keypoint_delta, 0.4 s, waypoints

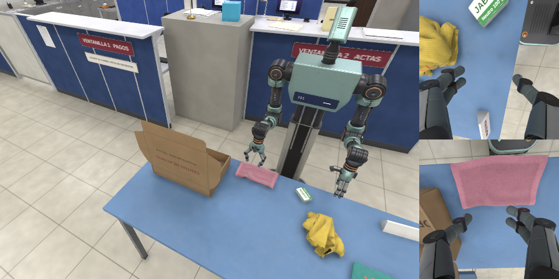R 249 986 886, -7 99 -13, 89 1 -46, 60, tips 0 -39 146, 12 38 146, -12 38 146. L 675 991 688, -7 99 -12, 45 14 88, 84, tips 0 51 145, 12 -50 146, -12 -50 147. Base. Camera 1122, -1 67 74, 100 2 0

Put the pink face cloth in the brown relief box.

R497501501498500501506499497t500500500i500500500m500500500 L498499500502501505497501498t500500500i500500500m500500500 B497527500
